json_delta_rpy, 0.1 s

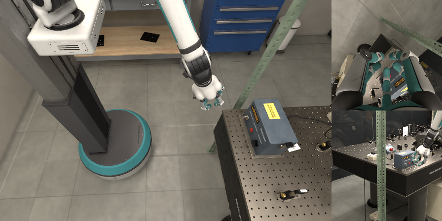R 608 -224 1013, 39 9 -92, 90 -25 36, 31, tips 0 -24 147, 22 -7 147, 14 19 147, -14 19 147, -22 -7 147. Camera 401 -654 1614, 2 54 -84, 100 -5 0

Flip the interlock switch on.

{"arm": {"position": {"x": 2.8, "y": -4.3, "z": -1.1}, "rotation": {"roll": 2.1, "pitch": -1.3, "yaw": -2.9}}}
